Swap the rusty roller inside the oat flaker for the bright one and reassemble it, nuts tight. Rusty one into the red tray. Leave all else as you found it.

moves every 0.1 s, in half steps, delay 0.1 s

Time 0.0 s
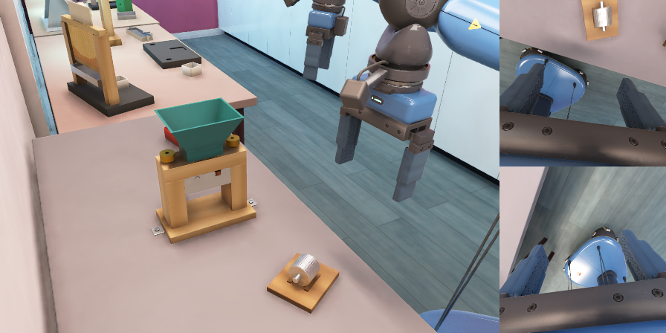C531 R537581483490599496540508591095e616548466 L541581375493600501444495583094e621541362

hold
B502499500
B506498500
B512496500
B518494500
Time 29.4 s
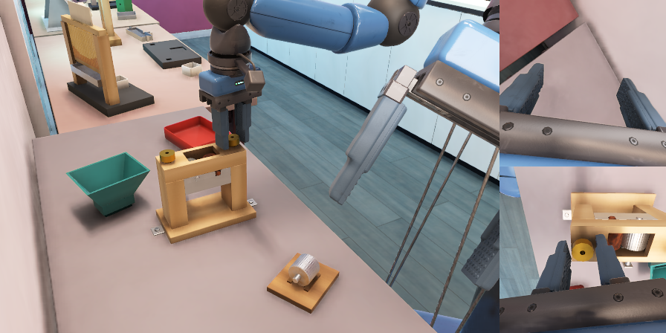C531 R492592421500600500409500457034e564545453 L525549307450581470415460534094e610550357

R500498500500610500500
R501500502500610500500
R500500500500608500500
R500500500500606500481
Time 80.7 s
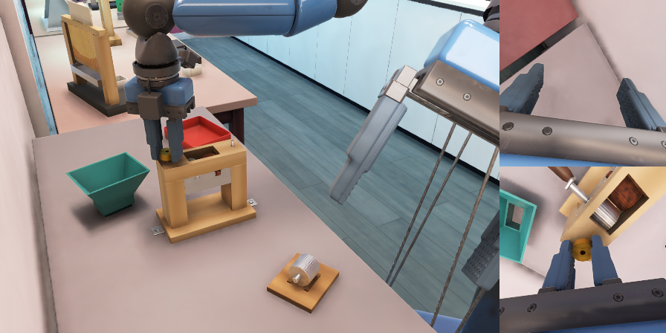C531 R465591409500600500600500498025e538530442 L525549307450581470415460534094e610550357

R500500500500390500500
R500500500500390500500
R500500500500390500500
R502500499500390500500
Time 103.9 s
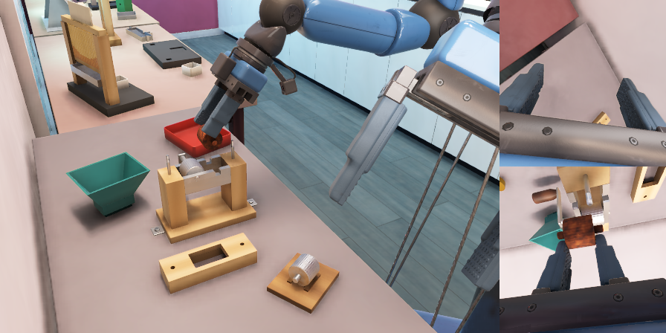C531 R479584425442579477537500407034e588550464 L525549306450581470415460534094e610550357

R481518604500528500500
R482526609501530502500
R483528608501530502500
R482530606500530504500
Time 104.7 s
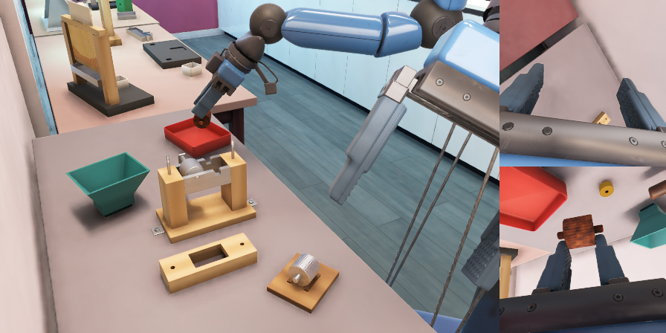C531 R471597472436576504494500400034e588550465 L525549307450581470415460534094e610550357

R484532601500528504500
R489538571500520504500
R495542537501510502500
R500526514501504502500
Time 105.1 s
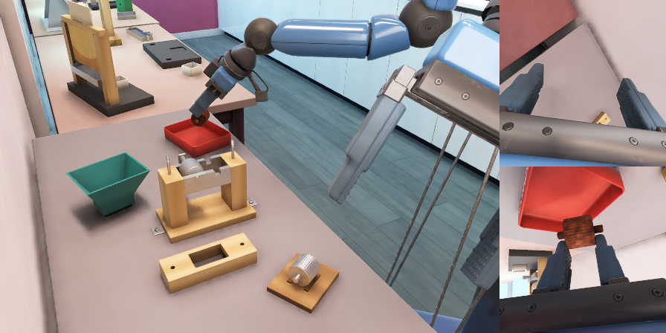C531 R468606488435575514479500402034e584550466 L525549307450581470415460535094e610550357

R501506502
hold
hold
R500512500
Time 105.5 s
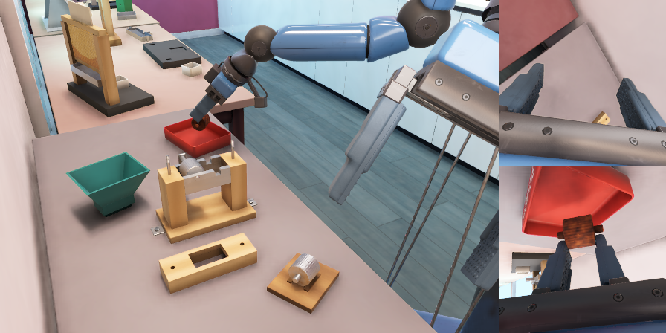C531 R468607488435574514479500402034e584550466 L525549307450581470415460534094e610550357

R500528500
R502538499
R502538499
R502526499
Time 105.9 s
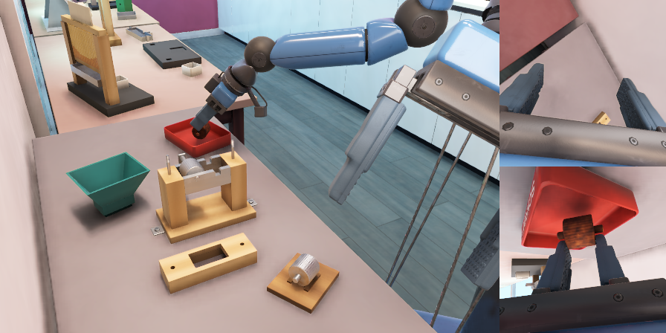C531 R468615488435574514479500402034e582550466 L525549307450581470415460534094e610550357

R502514499500500500519
hold
R503500501
hold
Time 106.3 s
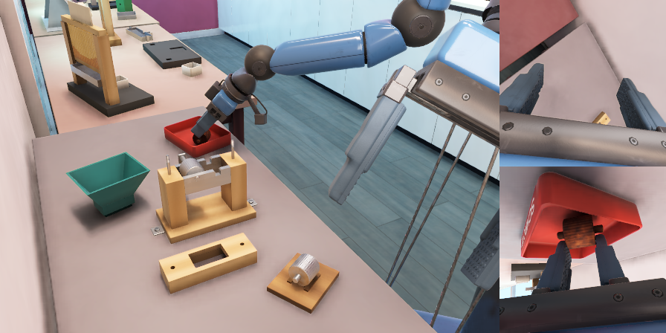C531 R468617488435574514479500402037e581549467 L525549307450581470415460534094e610550357

hold
hold
hold
hold
R500500500
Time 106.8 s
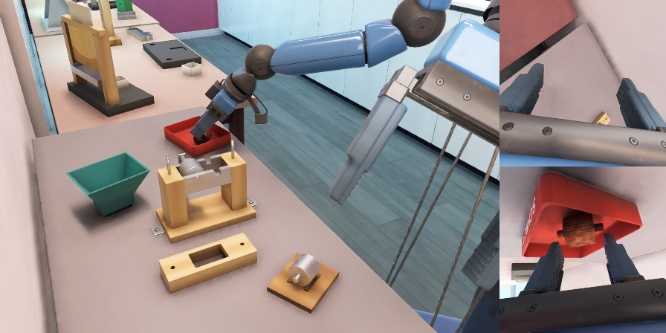C531 R468617489435574514479500402053e582549467 L525549307450581470415460534094e610550357

R500498500
R503488498
R510476496
R516462492
R523450483499502498500
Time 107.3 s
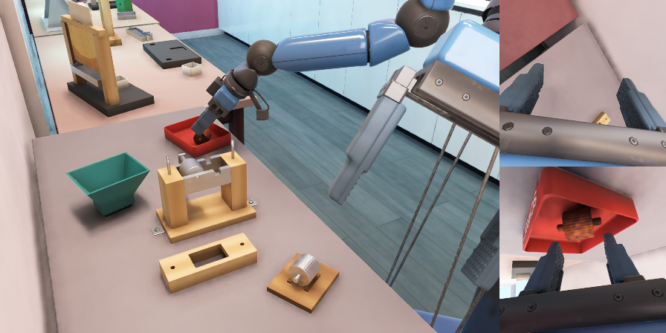C531 R470612488435574514479500402053e585550466 L525549307450581470415460534094e610550357

R528448463498504497500
R533450444498506497500
R535454428498506494500
R535458418498508494500
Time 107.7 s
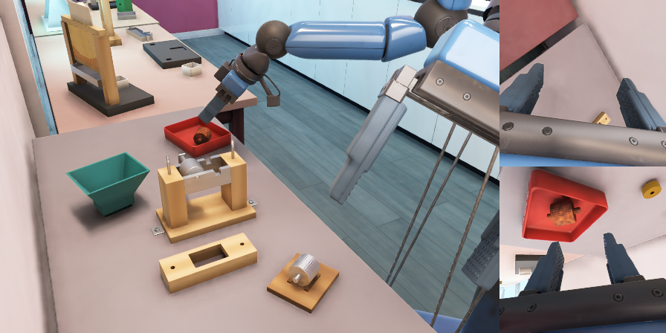C531 R477601476438577515475499403053e593550465 L525549307450581470415460534094e610550357

R535460414497508495500
R535460414496508493500
R537460413496508493500
R537460413496508493500
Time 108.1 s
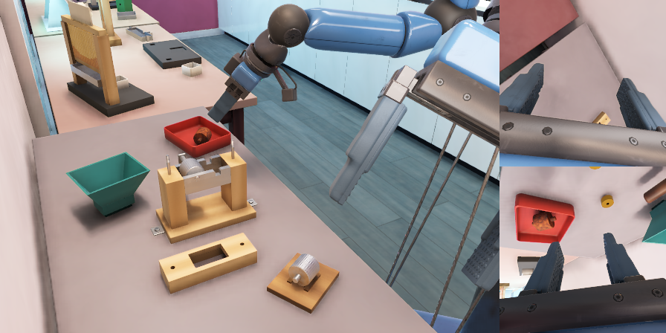C531 R485592457442580518469498405053e596550467 L525549307450581470415460534094e610550357

R538462411496508493500
R536466411496508493500
R536474411496508493500
R537482410496508493500
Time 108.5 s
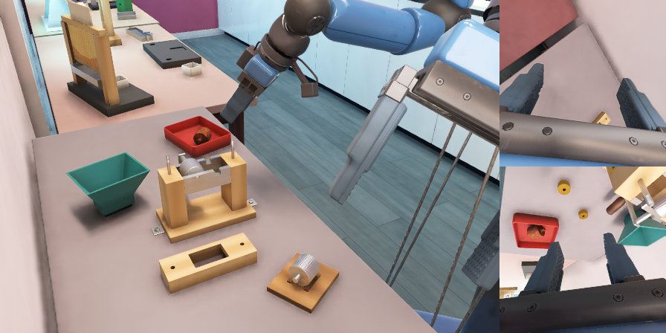C531 R493585438447583519462497407053e592550466 L525549307450581470415460534094e610550357

R537492410497508492500
R537502410497508492500
R536512408498508494500
R536522408498508494500
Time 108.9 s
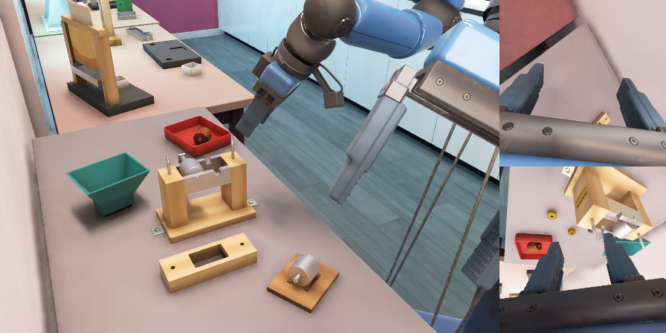C531 R502584418452585521456498410053e585550461 L525549307450581470415460534094e610550357

R539530409496508493500
R539534409496508493500
R539534409497510492500
R539534409498510494500
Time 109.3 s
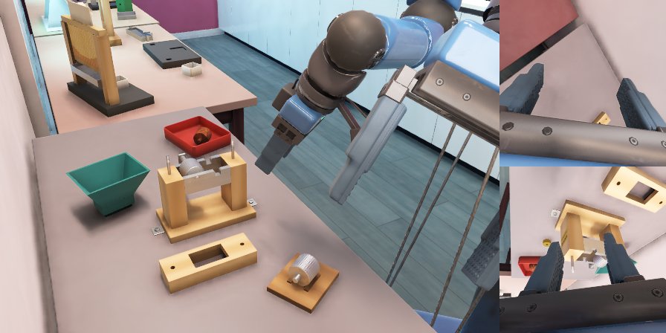C531 R510592398458588523450499414053e580548450 L525549307450581470415460534094e610550357

R538536411497508495500
R538536411496508493500
R537534413497508492500
R535536421498508494500
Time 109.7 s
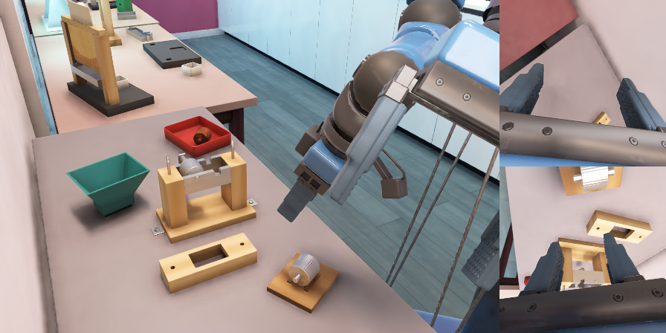C531 R518600378463590525444500417053e575544435 L525549307450581470415460534094e610550357

R520540449498504497500
R506538480496502498500
R500524496
hold
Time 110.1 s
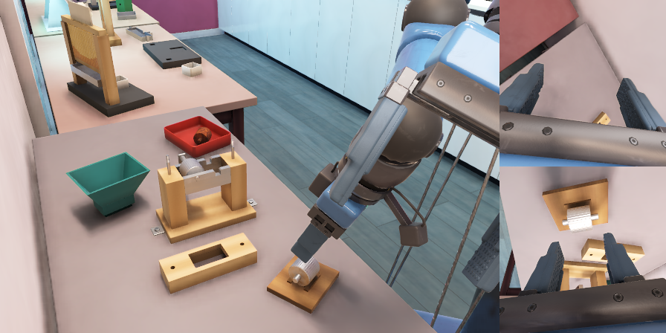C531 R521607371466591525442500419053e573541429 L525550306450581470415460534094e610550357

hold
hold
R494516506
R488532510
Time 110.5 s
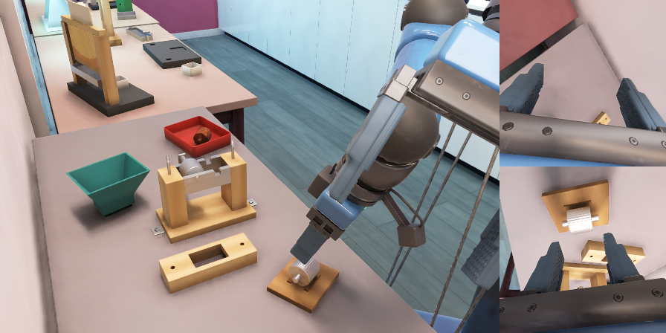C531 R520609372466591524442500419053e573541429 L525549307450581470415460534094e610550357

R486536511
R485532510500500500485
R488524508
R493514504
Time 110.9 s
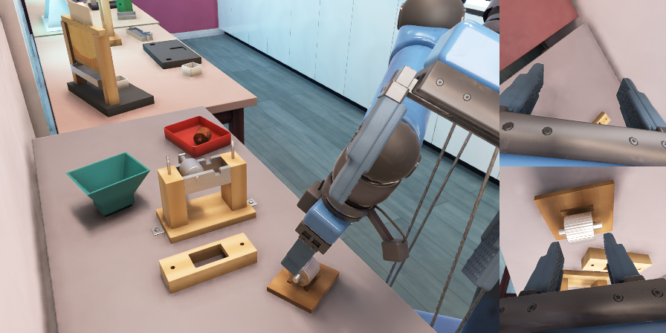C531 R517616374466591525442500419053e572540428 L525549307450581470415460534094e610550357

R499506503
hold
hold
R500500500500500500463
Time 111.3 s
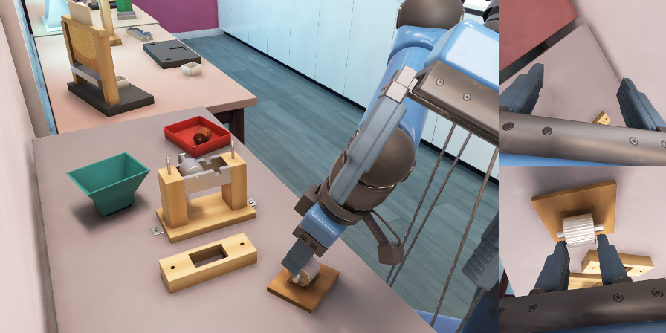C531 R517616374466591524442500419038e571540428 L525549306450581470415460534094e610550357

R500500500
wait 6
R500502500
hold
hold
R500486500
R498470501
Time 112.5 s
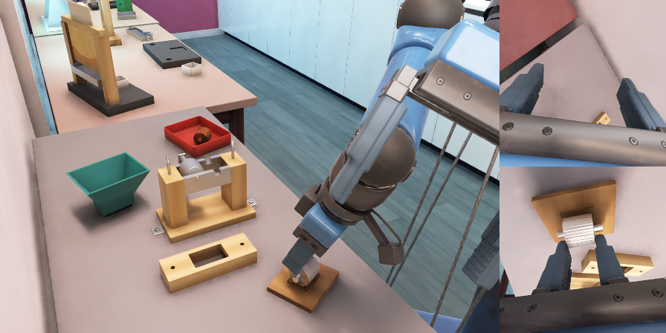C531 R517616374466591525442500419034e572540429 L525549307450581470415460534094e610550357

R493452504500496500500
R488440515499488503500
R476446529500478504500
R465458541499472506500
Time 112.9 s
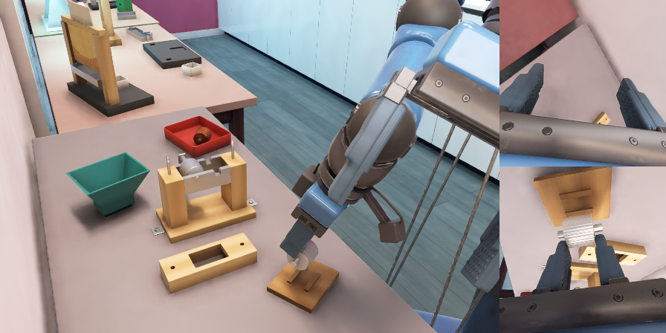C531 R514605377462590521450499414034e574543435 L525549306450581470415460534094e610550357

R460464545499466506500
R458466546500464507500
R458466546500464507500
R461466546500464507500
